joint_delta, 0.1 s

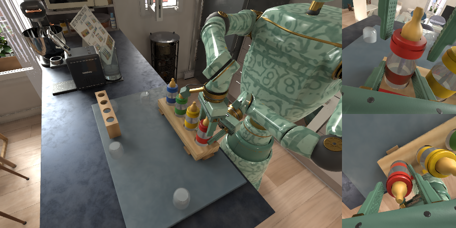R joints 107 -12 -103 50 -104 102 -136, 523 89 141, 1 0 -100, -27 -96 0, 62. L joints 75 26 -102 119 38 -124 146, 515 89 79, 93 10 -34, 10 -99 0, 51. Torso joints 348. Base. Camera 824 386 572, -35 -63 -69, -89 45 3

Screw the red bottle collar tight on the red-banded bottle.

R507500488503520489224500 L500500500500500499500488 B500500500
